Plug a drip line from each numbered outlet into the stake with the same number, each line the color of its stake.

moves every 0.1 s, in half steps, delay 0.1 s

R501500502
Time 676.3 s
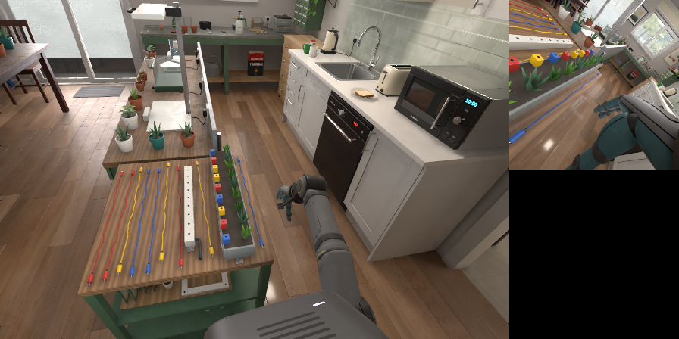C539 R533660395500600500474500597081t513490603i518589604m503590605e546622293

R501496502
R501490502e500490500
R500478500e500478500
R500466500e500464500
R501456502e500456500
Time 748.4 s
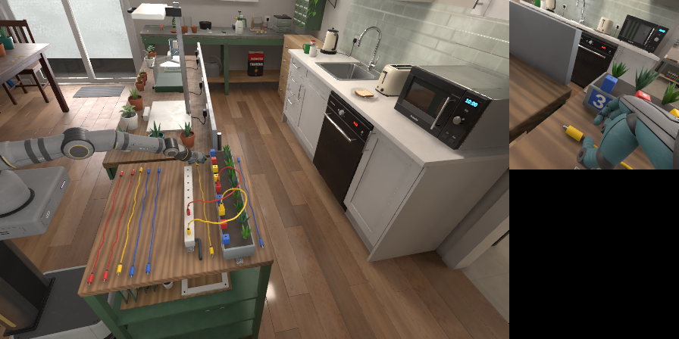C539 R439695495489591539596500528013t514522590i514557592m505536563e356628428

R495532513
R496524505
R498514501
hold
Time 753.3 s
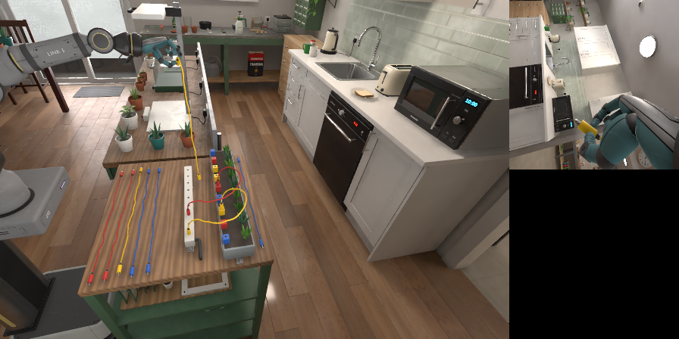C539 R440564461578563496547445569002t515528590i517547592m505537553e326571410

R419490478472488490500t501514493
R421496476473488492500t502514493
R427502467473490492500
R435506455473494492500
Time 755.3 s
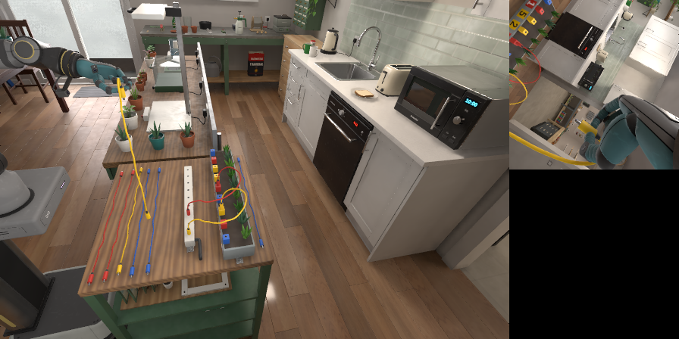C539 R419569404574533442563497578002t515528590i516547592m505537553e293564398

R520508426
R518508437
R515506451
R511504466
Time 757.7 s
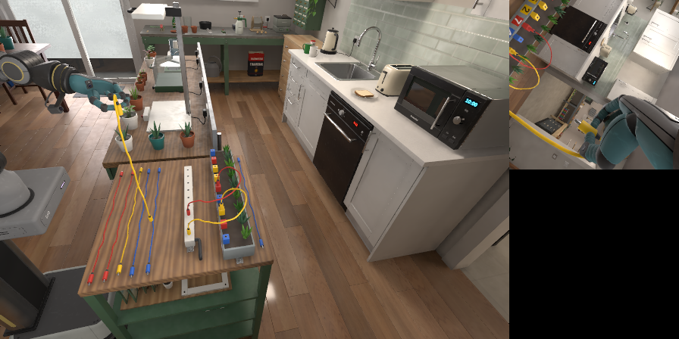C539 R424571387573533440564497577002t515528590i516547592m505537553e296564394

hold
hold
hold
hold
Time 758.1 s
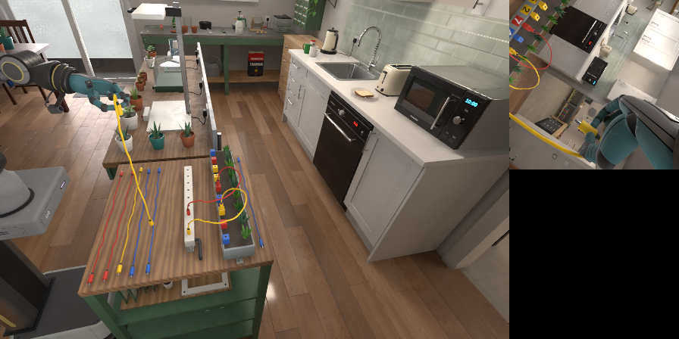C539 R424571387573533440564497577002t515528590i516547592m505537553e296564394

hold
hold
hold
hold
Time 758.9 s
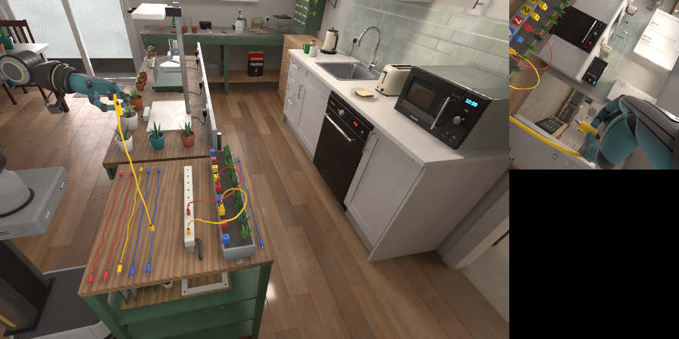C539 R424571387573533440564497577002t515528590i516547592m505537553e296564394

Rt503514493
hold
hold
hold
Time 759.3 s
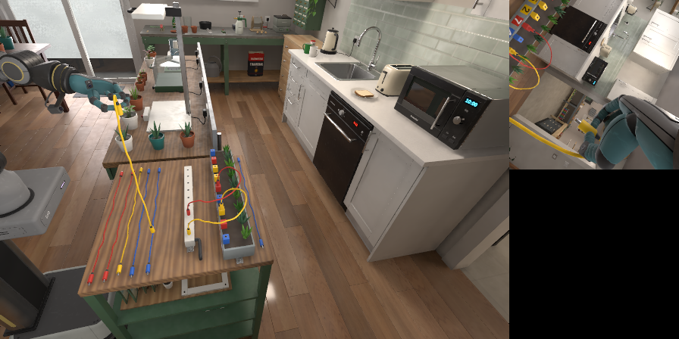C539 R424571387573533440564497577002t516528590i516547592m505537553e296564394

hold
hold
hold
hold
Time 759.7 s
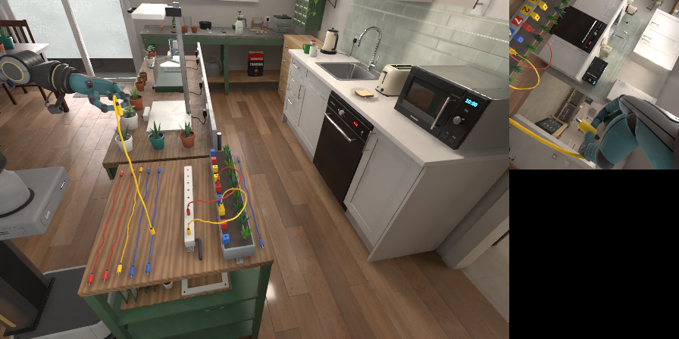C539 R424571387573533440564497577002t516528590i516547592m505537553e296564394

hold
hold
hold
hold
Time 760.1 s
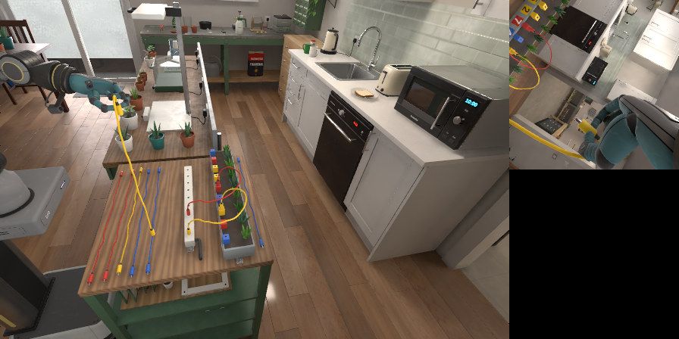C539 R424571387573533440564497577002t516528590i516547592m505537553e296564394

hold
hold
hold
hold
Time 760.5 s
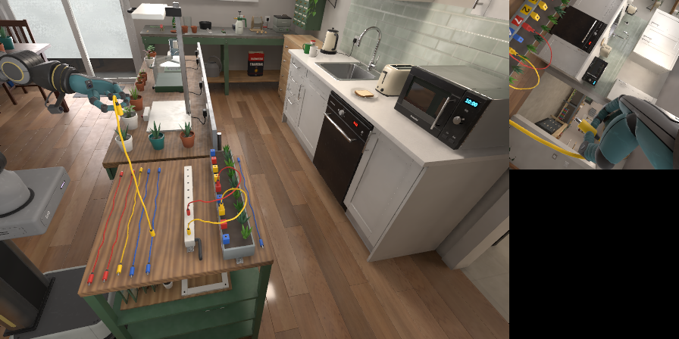C539 R424571387573533440564497577002t516528590i516547592m505537553e296564394

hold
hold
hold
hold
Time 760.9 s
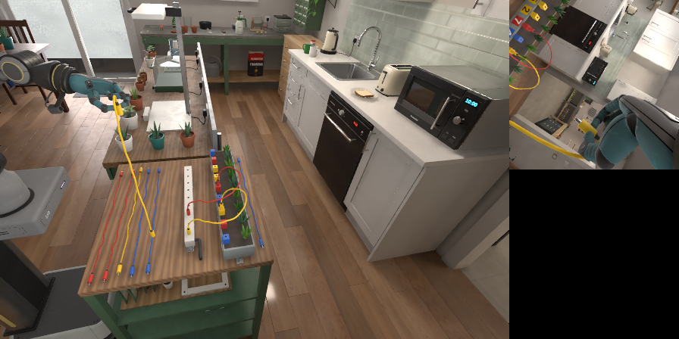C539 R424571387573533440564497577002t516528590i516547592m505537553e296564394

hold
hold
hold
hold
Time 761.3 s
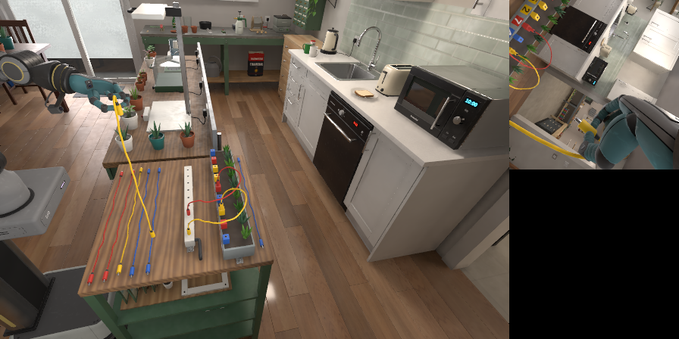C539 R424571387573533440564497577002t516528590i516547592m505537553e296564394

R513512494
R524526489
R536544482499502503500
R541554479498504504500
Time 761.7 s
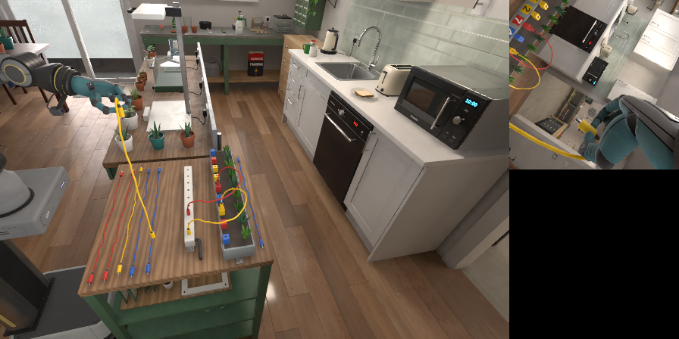C539 R425573386573534440564497577002t516528590i516547592m505537553e298564394

R543564478495506506500
R540568480493508507500
R531574486495506506500
R521578495
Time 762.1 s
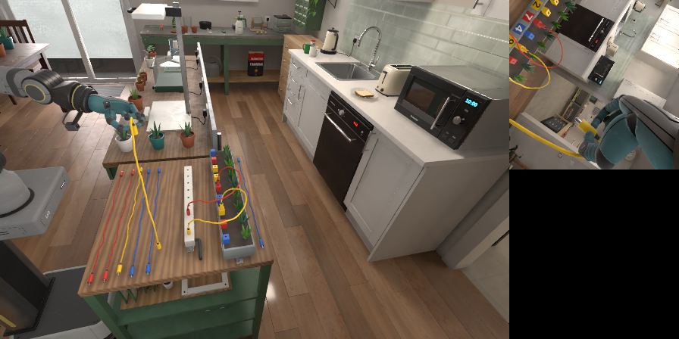C539 R432583382570534437567501575002t516528590i516547592m505537553e305564396

R510576525499494503500
R503568558500488500500
R500552589499480496500
R501536608502476492500
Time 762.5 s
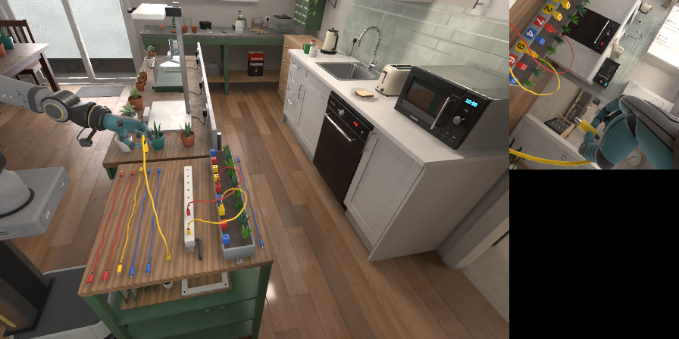C539 R435597386570535438565503576002t516528590i516547592m505537553e309565397

R499524619502472489500
R500522624502472489500
R500532628502472489500
R501544630502472492500
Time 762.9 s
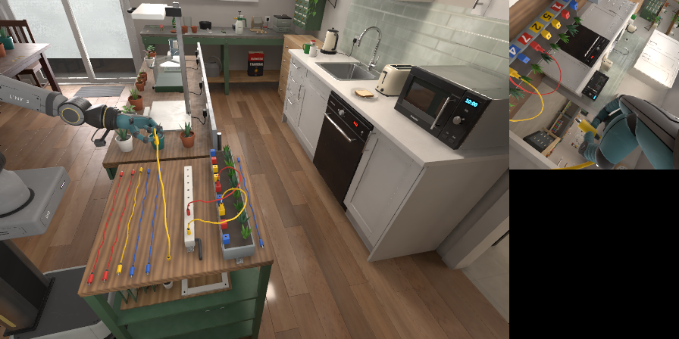C539 R435602406581530450553499585002t516528590i516547592m505537553e309565399

R501558630501472494500
R500568628501472494500e545514520
R501580625501472497500
R502586620502474499500
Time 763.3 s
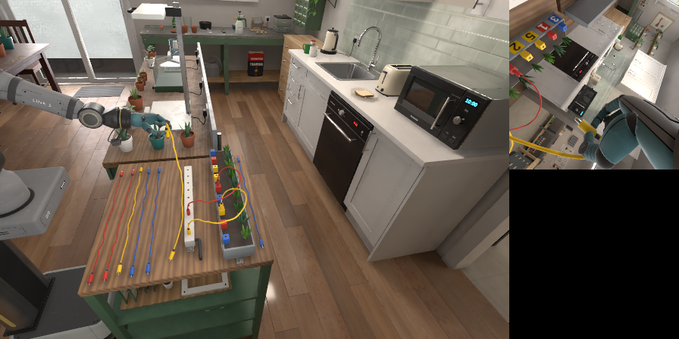C539 R435611430590527465538496593002t516528590i516547592m505537553e315566403

R502592617502476499500
R502598613503476501500
R500608604503478501500
R500616592504482502500
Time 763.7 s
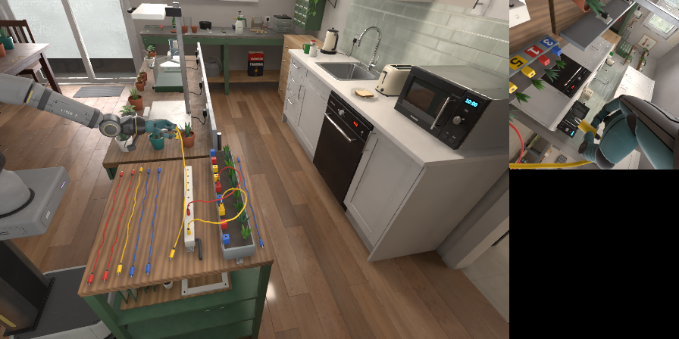C539 R436627451594526479524495597002t516528590i516547592m505537553e326571408

R499626573502486503500
R501636550500490507500
R501644526498494508500
R500646510497496509500
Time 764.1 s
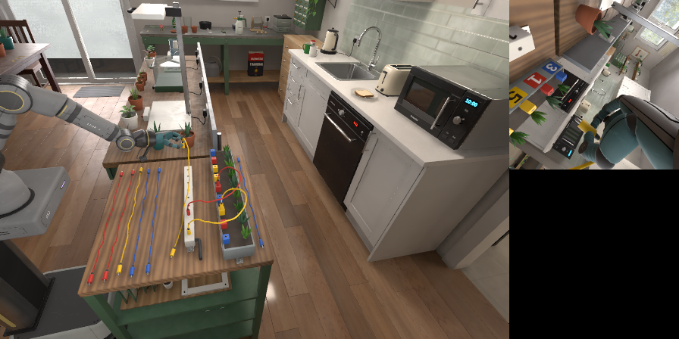C539 R436649466595529488514494599002t516528590i516547592m505537553e338581416

R500634500498498508500
R499616498499500506500
R501588497
R499562498
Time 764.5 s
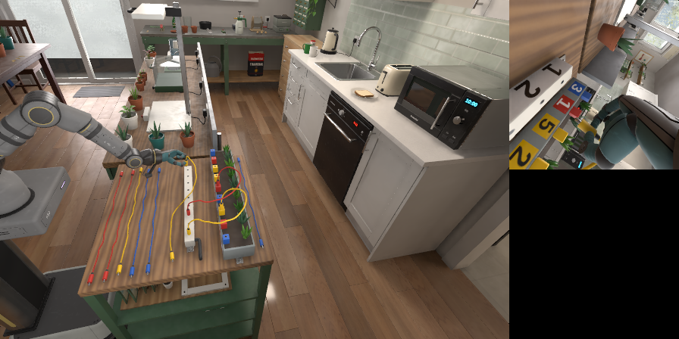C539 R436674467594533489513496599002t516528590i516547592m505537553e348594421

R500534500
hold
hold
hold
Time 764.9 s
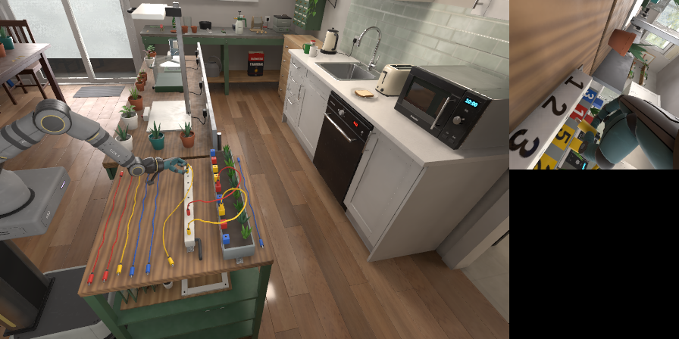C539 R436682467594533488514496599002t516528590i516547592m505537553e351600423

hold
R501498497
hold
hold
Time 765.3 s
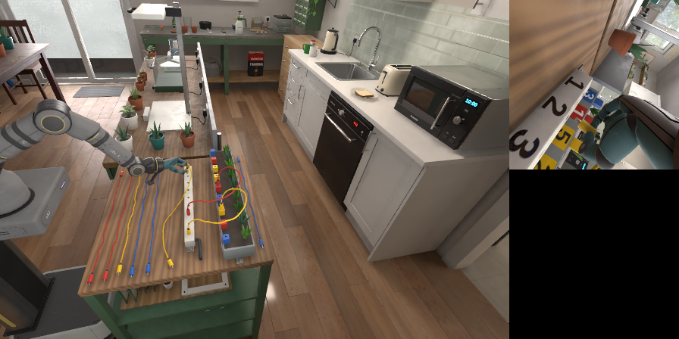C539 R436682467594534488514496599002t516528590i516547592m505537553e351600423

hold
R499506498497500499500
R498512497495500496500
R499516498
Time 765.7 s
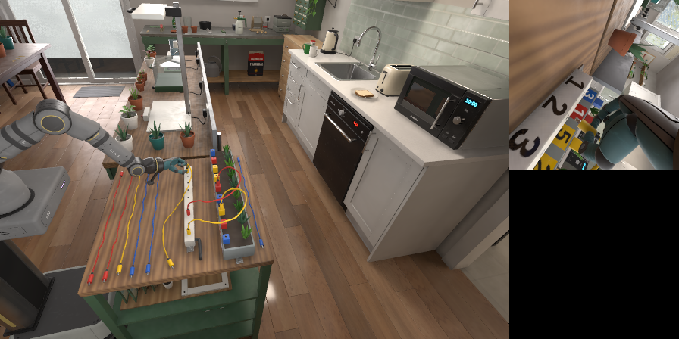C539 R436682467594533488514496599002t516528590i516547592m505537553e351600423

R501514497
R501514497
R501512497
R501514497
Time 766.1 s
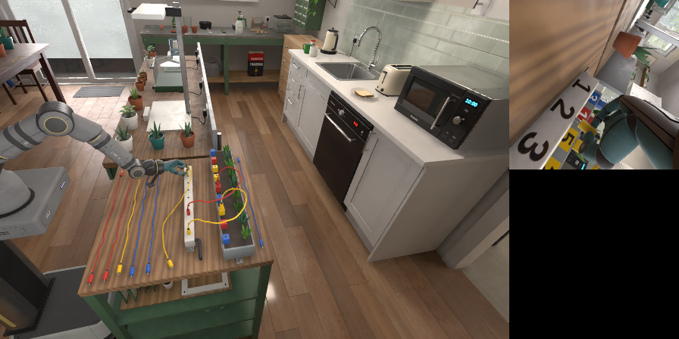C539 R436685467594532488514498599002t516528590i516547592m505537553e352602424

R501516497
hold
R499512496
Rt502514493i502486490
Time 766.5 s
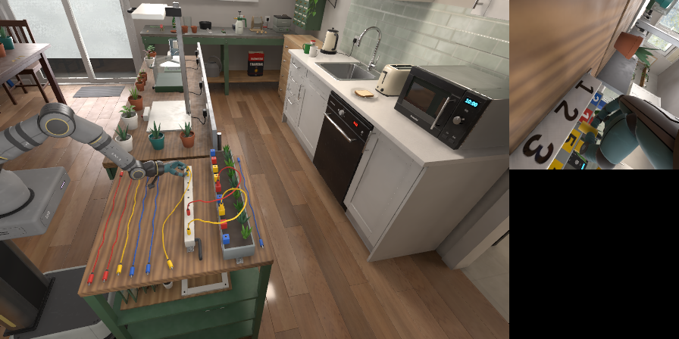C539 R436686467594531488514498599002t515528590i516547592m505537553e352604425

hold
hold
hold
R501508497t503516491i503484488
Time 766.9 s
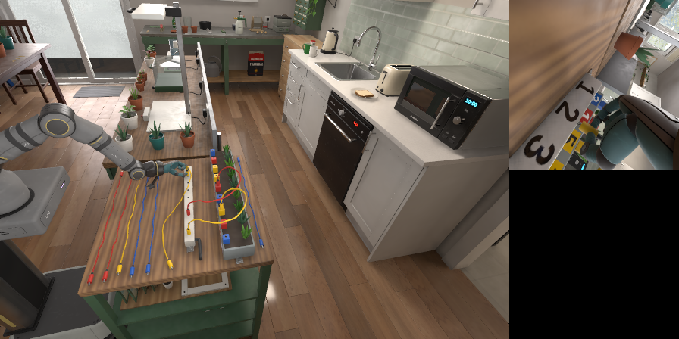C539 R436686467594531488513498599002t515528590i516547592m505537553e352604425

R502510496t504522486i504479482
R502516496i505479482
R502520496t505524485i506478481
R501526494
R499530496
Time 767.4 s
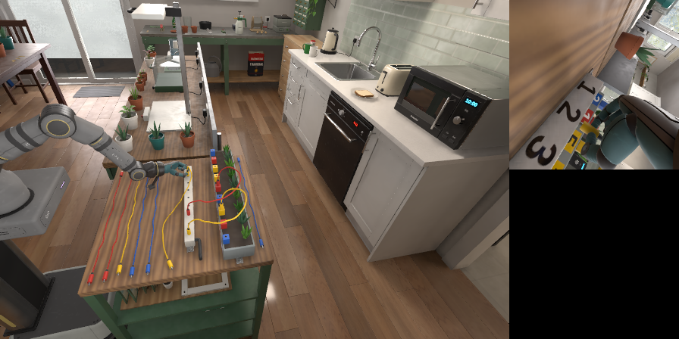C539 R436687467594531488513497599001t513529590i515547592m505537553e353604425

R499530496t505523485i506477482
R499520496e507510495
R501512497
R501502497
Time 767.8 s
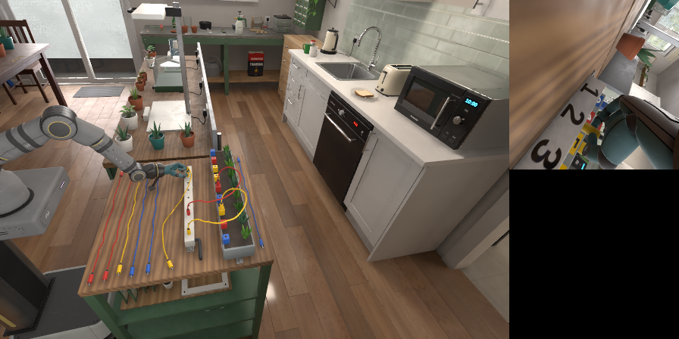C539 R436688467594531488514497599001t512529590i515548592m505537553e353606425

R502498499
R502496499
R502496499
hold
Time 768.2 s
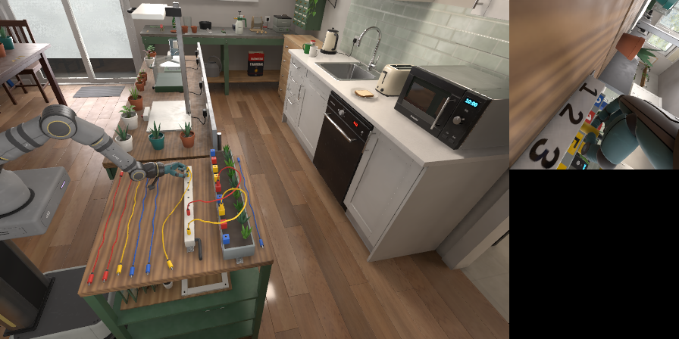C539 R436688467594532488514498599001t514529590i515547592m505537553e353605424

hold
Rt503518489i504482487
Rt501507497i502493497
Rt500499500i500501500
Rt500499500
Rt500498500i499502500
Rt500498500i499502500
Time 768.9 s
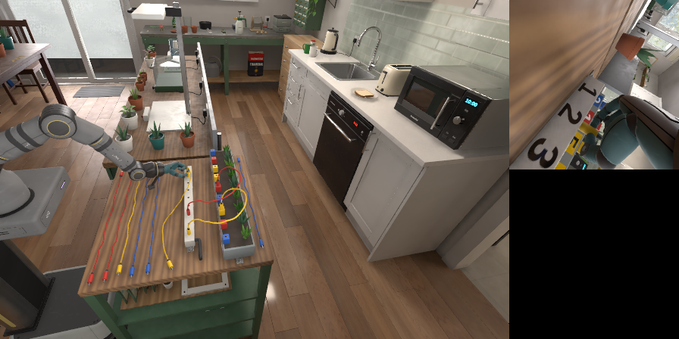C539 R435688467594532488514498599004t514527591i516549593m505537553e353604424

Rt500494501i499507499m500500501
Rt500492501i499509498m500499505
Rt500495500i499506499m500498506
Rt500500499m500499506
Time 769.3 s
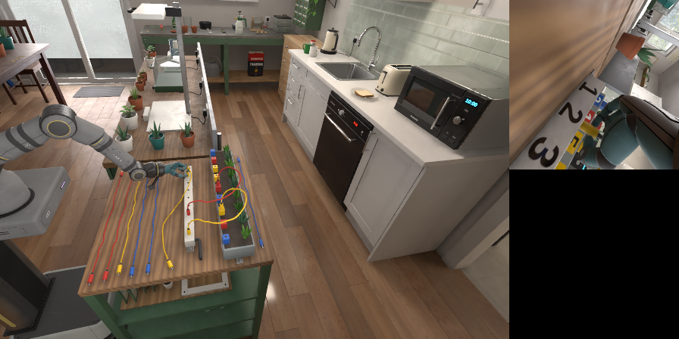C539 R436688467594532488514498599012t514522591i515555592m505537554e353604424

Rm500500505
Ri500499500
R494498499m500501502
R471486500
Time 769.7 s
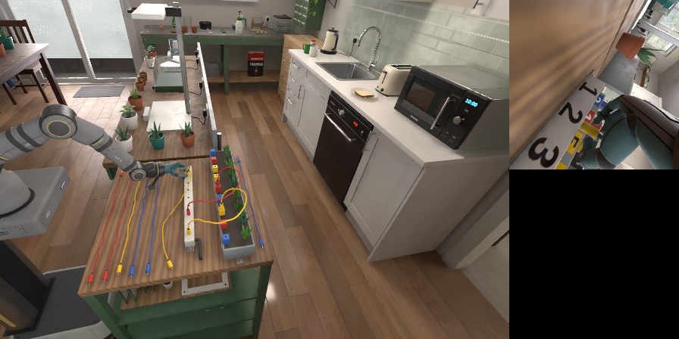C539 R436688467594532488514498599013t514521590i514557591m505536561e353604424

R443474495502502503500
R428458469509514513500
R433450434516530528500
R457454394522542536500
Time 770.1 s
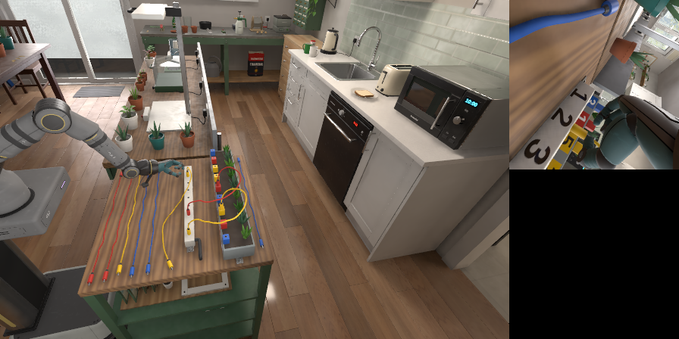C539 R428684466593534486516497599012t514522590i514557591m505537562e350598424

R482464367524544539500
R502478351524542539500
R516486346522540536500
R523492346518536534500
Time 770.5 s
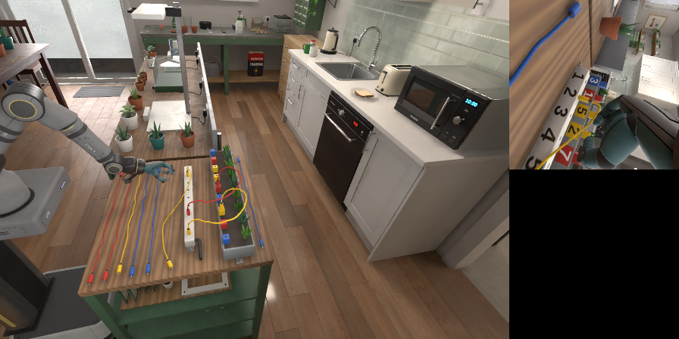C539 R422678444577556471541490591012t514522590i514557591m505537562e343584414

R528496346516534530500
R532500345516532528500e501492420
R533504347516530528500
R536510347515528526500
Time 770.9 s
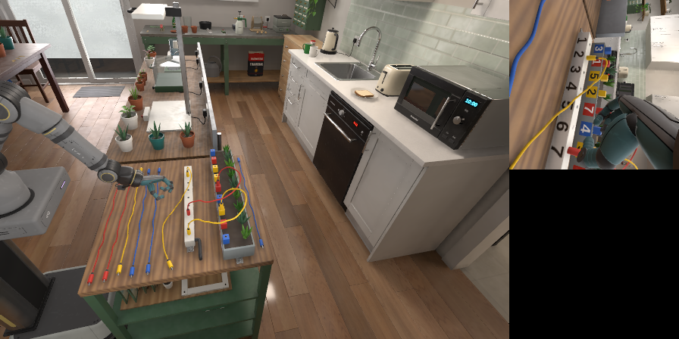C539 R426678417558573464561491579012t514522590i514557591m505537562e341580401

R537514349514526524500
R538518350513526523500
R538522350515526521500
R537526359515524521500
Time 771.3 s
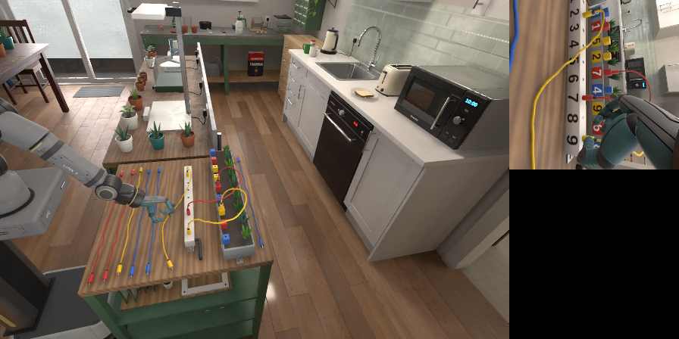C539 R432680391540584463574494567012t514522590i514557591m505537562e343583385

R535532370512522518500
R526536400509516513500
R517536433506510508500
R509526467
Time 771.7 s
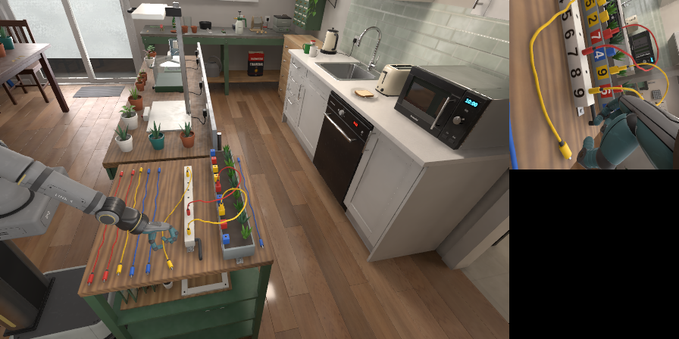C539 R438686368524591466583499556012t514522590i514557591m505537562e345595366

R504512488501502502500
R501504497
hold
hold
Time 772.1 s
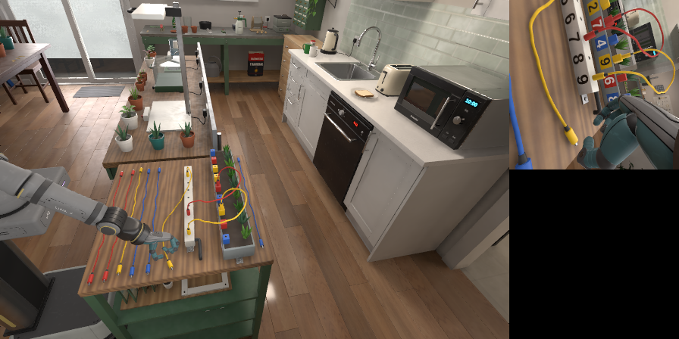C539 R439690363522592466584500554012t514522590i514557591m505537562e345599363

hold
hold
R499498503
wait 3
R502508499
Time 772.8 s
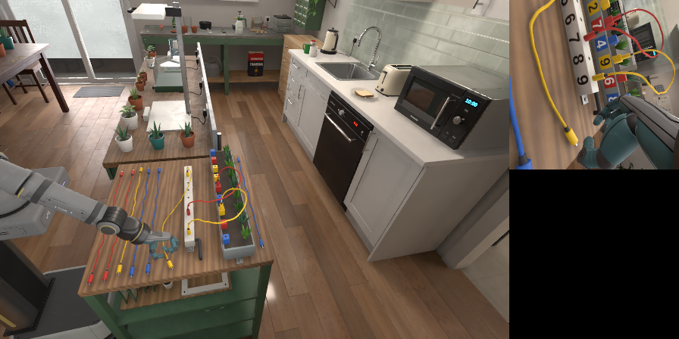C539 R439689364522592466584500554012t514522590i514557591m505537562e345599363

R502516496
R504528495500498500500
R504536495500496500500
R504540495
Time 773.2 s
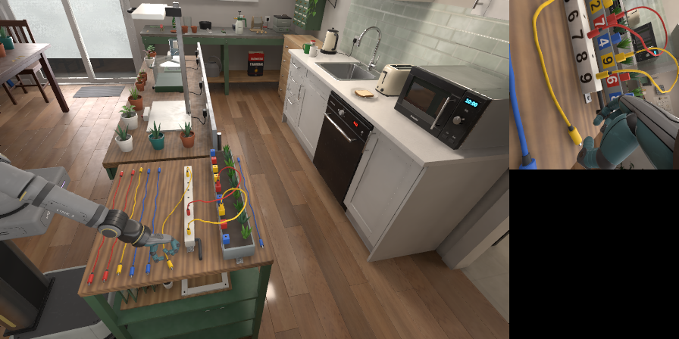C539 R439693363522592466584500555012t514522590i514557591m505537562e346600362

R502540496
R501534497
R500526500
hold
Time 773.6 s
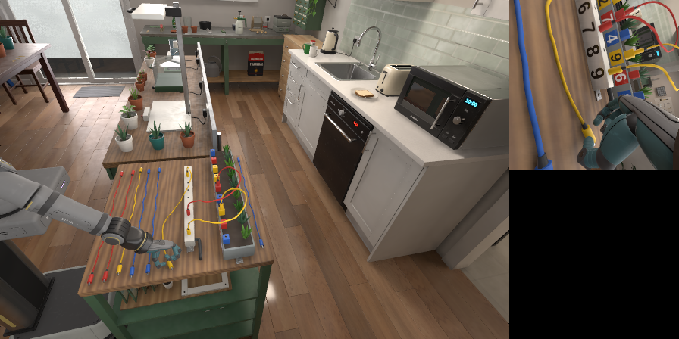C539 R440700362522592467583500556012t514522590i514557591m505537562e348606361

hold
hold
Rt500502500i500497500
Rt501504500i501495500
Rt501504500
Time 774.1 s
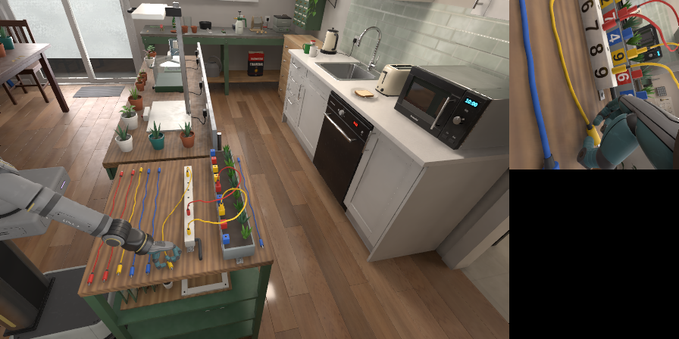C539 R440701363522592467583500556011t514522590i514555591m505537562e348607361

Rt501504500i501495500
Ri500495500
Rt500502500i500495500
Rt499500500i500497500
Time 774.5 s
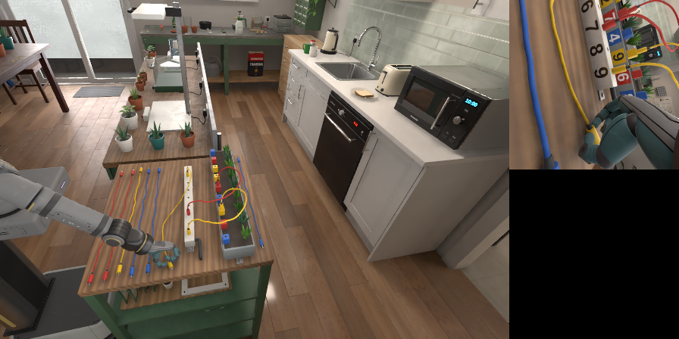C539 R440701363522592467583500556004t515527590i515550592m505537562e348607361

Rt500503498i501496497m500500499
Rt501509495i502491494m500500497
Rt502513493i503488492
R501494502m500500497
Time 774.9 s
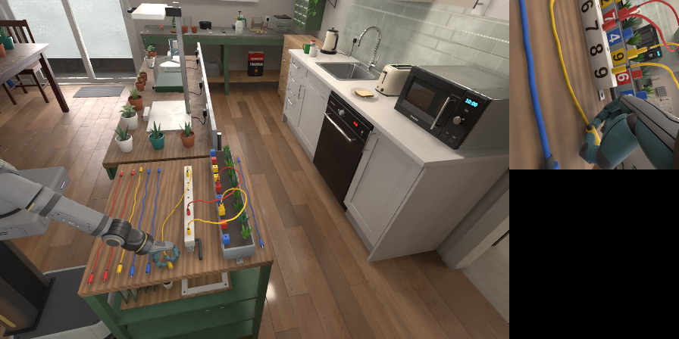C539 R440701363522592467583500556003t515527590i515548591m505537560e348607361

R503468505t502514493i503487492m500500497
R505436514502502499500
R511404534512510497500m500500497
R518386555527518494500t501515492
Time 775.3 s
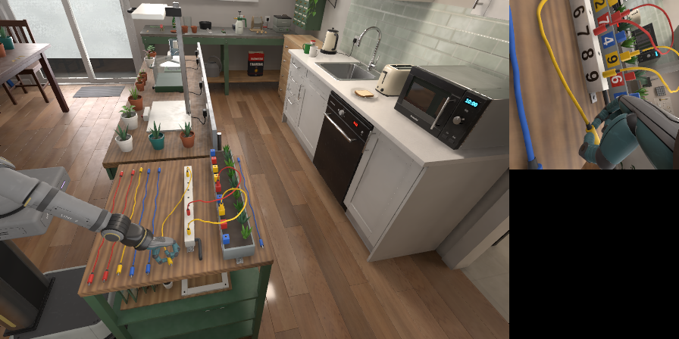C539 R440694364522592467583499555003t516527590i515548591m505537557e347604362

R526386574543526492500
R529398582552532491500m500500498
R530414586557536488500
R531428588559538487500
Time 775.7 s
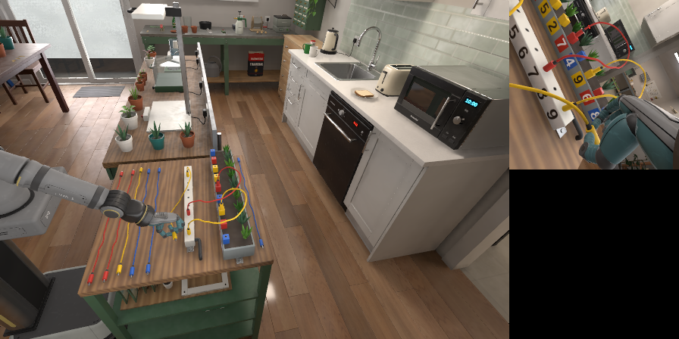C539 R444675377523596487591483538003t515527590i515548591m505537554e344595365

R529438589559538487500m500501499
R529446589557536488500
R530454591557536488500
R530460591557536488500
